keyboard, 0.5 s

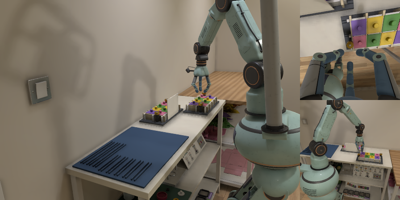R 296 376 1485, 0 100 0, 91 0 41, 36, tips 0 -26 146, 22 13 146, -22 13 147. Base. Camera 537, -1 28 96, 100 4 0

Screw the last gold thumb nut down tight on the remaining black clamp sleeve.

> r25 w1
